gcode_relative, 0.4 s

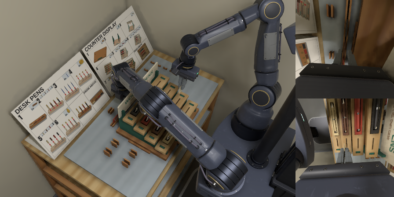R 389 -89 1054, 1 11 -99, 100 0 1, 3. L 623 36 904, 0 0 -100, -100 0 0, 18. Base. Camera 67 712 2058, 32 -52 -79, -84 -54 1

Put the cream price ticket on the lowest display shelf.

T1 G91 G1 X-36.2 Y0.6 Z-78.1 A1.2 B0.2 C-0.1 S0.0
